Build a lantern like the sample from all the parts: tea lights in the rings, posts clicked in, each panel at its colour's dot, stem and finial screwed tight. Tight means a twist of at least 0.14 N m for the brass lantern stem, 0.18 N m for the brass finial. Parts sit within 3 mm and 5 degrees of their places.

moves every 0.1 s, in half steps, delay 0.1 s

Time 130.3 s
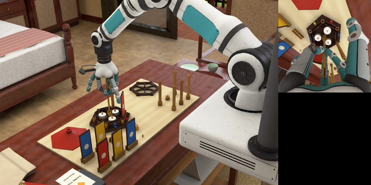C529 R461677579500600501576499564002t500491646i589471645m506506646r495507646l411471645e517559522

R497498504500604500500
R497500504498604500500
R497498504498602500500
R497498504500596500500
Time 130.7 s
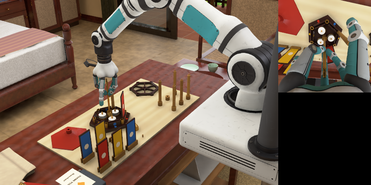C529 R461677579500600500600500501002t500491646i589471645m506506646r494507646l411471645e517559522

R497500504500586500500
R497498504500558500500t501522484m483483483r512481484
R497498504500524500500
hold
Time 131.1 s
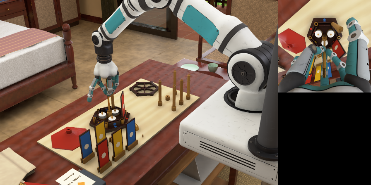C529 R461677579500600500582500443002t500491646i589471645m506506646r494507646l411471645e517559522

hold
Rt501516490m488488489r509486490
Rt500505497m496496497r503496497
Rt500499500m501500500r500501500
Rm500501500
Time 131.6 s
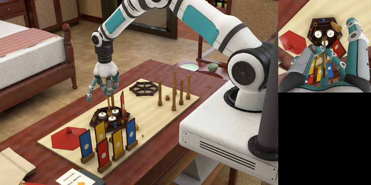C529 R461677579500600500581500442003t500490646i589471645m506507647r493508647l411471645e517559522

Rt500500499m500500499r500500499
Rt500499499m500501499r500500499
Rt500497499i502500499m502503499r498502499l498499499
Rt500496499m502504499r497503499
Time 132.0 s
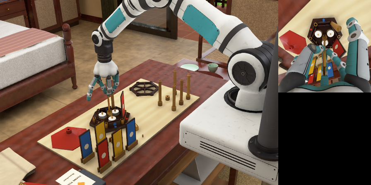C529 R461677579500600500581500442007t500489646i589471645m507508647r493509647l411471645e517559522

Rt500497501i504499498m502504500l496499498
Ri512496493r499502500l487496493
Ri513496492r500501501l484495490
R497506504i513496492l485495490
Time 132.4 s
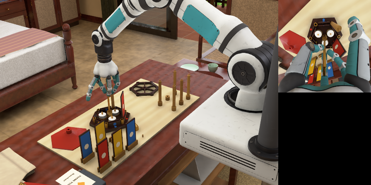C529 R461677579500600500581500442014t500485646i597469641m509512646r490512646l402469641e517559522

R497506504500494500500i512496491l489496492
R495504503500466500500i509497492l493498494
R495504503500434500500
R497504504500412500500i504499496l498499498
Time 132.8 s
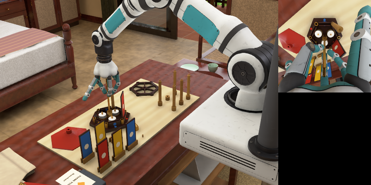C529 R461677579500600500590500457015t500485647i609465633m509513646r490512647l390464632e517559522

R497504504500402500500i504499496
R497502504500398500500i504499496
R497504504500396500500
R497504504500396500500
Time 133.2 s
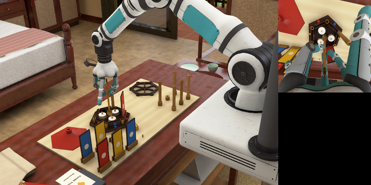C529 R461677579500600500598500520015t500485647i609465633m509513646r490512647l388464630e517559522

R497504504500398500500
R497502504500398500500
R497502504500396500500
R497504504500396500500
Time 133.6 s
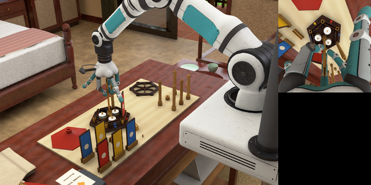C529 R461677579499600500555500584015t500485647i609465633m509513646r490512647l388463630e517559522

R497504504500396500500
R497504504500396500500
R497504504500398500500
R497504504500398500500
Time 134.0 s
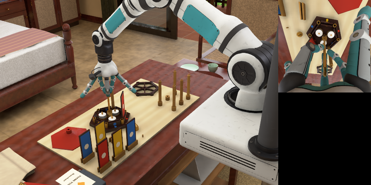C529 R461677579499600500469500595015t500485647i609465633m509513646r490512647l388463630e517559522

R497504504500396498500
R497504504502396498500
R495504503500396500500
R495502503500396500500
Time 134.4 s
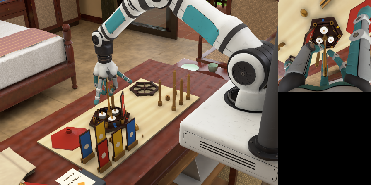C529 R461677579500600500416499554015t500485647i609465633m509513646r490512647l388463630e517559522

R497504504500398500500
R497502504500398500500
R497504504500396500500
R497504504500396500500
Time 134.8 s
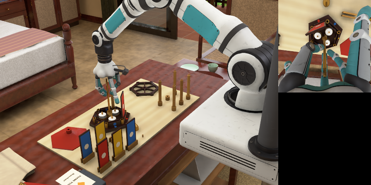C529 R461677579499600500405499469015t500485647i609465633m509513646r490512647l388463630e517559522

R497504504500398500500
R497502504500398500500
R497504504500396500500
R497504504500396500500
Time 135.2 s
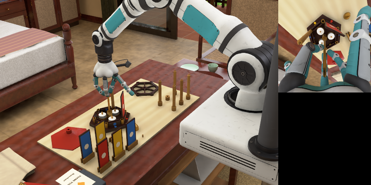C529 R461677579499600499455499411015t500485647i609465633m509513646r490512647l388463630e517559523

R497504504500396500500
R495502503502398500500
R495502503502406500500
R497502504500418500500
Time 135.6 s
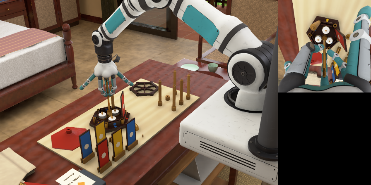C529 R461677579500600500531500405015t500485647i609465633m509513646r490512647l388463630e517559522

R497504504500448500500
hold
hold
Rt500501500i504498496r501499500
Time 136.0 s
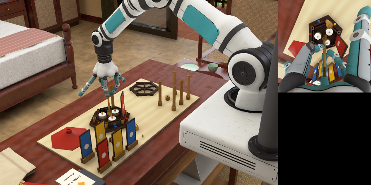C529 R461677579500600500559500419015t500485647i609465633m509513646r490512647l388463630e517559522

Rt500504500m498497500r503496500
Rt500505500m497497500
Rt500505500m497496500r504495500
Rt500505500m497496500r504495499
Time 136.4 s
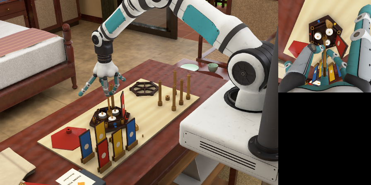C529 R461677579500600500559500419007t500489647i610464632m507510647r493509647l388463630e517559522

Rt500500499m497496500r505494501
Rm496496500r501499499
Rt500509495i502500498m496494496r506492494l501500500
Rt500519489i499500501m491488490r511486487l503501503
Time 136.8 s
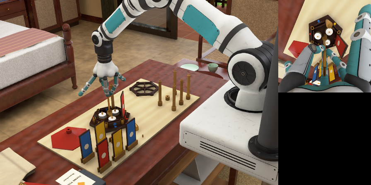C529 R461677579500600500558500419005t500489647i610464632m506508648r494508649l388463630e517559522

Rt500524485i496501503m489485486r514482484l506502505
Rt500518488i494502505m491487489r511485487l507502505
R497502504500526500500t500517489i494502505r511485488l507502505
R497502504500558500500i494502505l506502505
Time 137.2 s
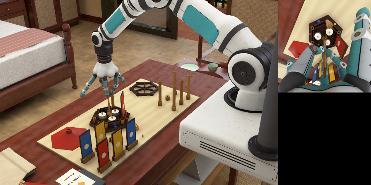C529 R461677579499600500552500415002t500492646i604466637m506508646r494507647l397466637e517559522

R497502504498582500500t500518488m490487489r511484487l506502504
R499502504498596500500t500521486m488485487r512482485l506503504
R499502504500602500500t500523483m486483485r513479483l503502502
R497502504500604498500t500524483l505502503
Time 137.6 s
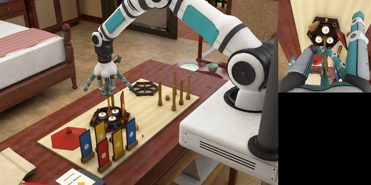C529 R461677579499600500485500401002t500492646i600467640m506508646r495508647l403469641e517559522

R497502504498604500500m486482484
R497502504498604500500t500523483
R497502504500604500500l503501501
R497502504500602500500
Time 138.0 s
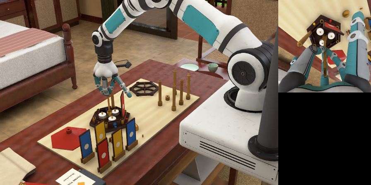C529 R461677579499600500426499433002t500492646i600467640m506508646r495508647l406470643e517559523

R497502504500602500500
R497502504498604500500r513479482l503501501
R497502504498604500500
R497502504500604500500
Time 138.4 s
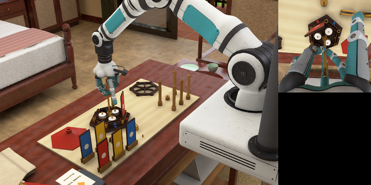C529 R461677579499600500400499506002t500492646i600467640m506508646r495508647l410471644e517559522

R495502503500604500500
R495502503500604500500
R495502503498604500500
R495502503500604500500
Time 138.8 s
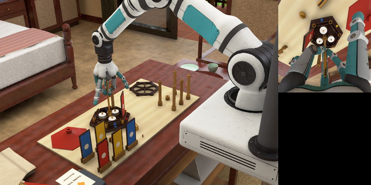C529 R461677579500600500441500581002t500492646i600467640m506508646r495507647l411471645e517559522

R495502503500604500500t500523484r512479483
R495500503500602500500
R497500506500602502500
R497502506500604502500
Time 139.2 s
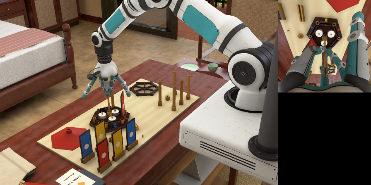C529 R461677579500600500506500600002t500492646i600467640m506508646r495507647l411471645e517559522

R495502505500604500500
R495502505500604500500
R497500506500604500500
R497500506500604500500
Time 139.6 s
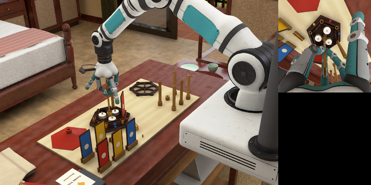C529 R461677579500600500575500566002t500492646i600467640m506508646r495507647l411471645e517559522

R497502506500604500500
R497500506500604500500
R497500506500604500500
R497502506500598500500
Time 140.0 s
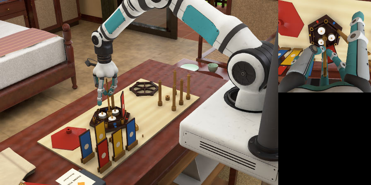C529 R461677579500600500600500493002t500492646i600467640m506508646r495507647l411471645e517559522

R497500506500586500500t501523483r512478482
R497500506500560500500
R497500504500528500500
hold
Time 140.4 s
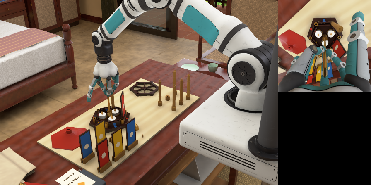C529 R461677579500600500581500442002t500492646i600467640m506508646r495507647l411471645e517559522

hold
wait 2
R499500506
R499498506
hold
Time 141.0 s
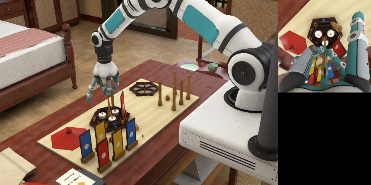C529 R461677579500600500581500441002t500492646i600467640m506508646r495507647l411471645e517559522

hold
Rt500512493m492491493r506488492
Rt500500501m500499500r500499500
Rt500499500m501500500r500501500
Rm501500499r500500499
Rt500500499m500501499r500500499
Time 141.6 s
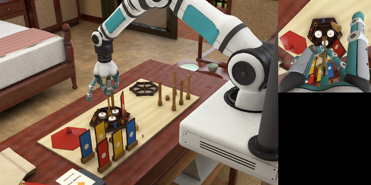C529 R461677579499600500581501441006t500489647i600467640m507509647r493509648l411471645e517559522

Rt500500499m501501500r500500499
Rt500496499i501500499m503504500r498503499l498499499
Rt500494499i506498495m502504500r498504498l489496494
Rt500495500i510497492m501503500l487496492
Rt500498501r499502500l484495490
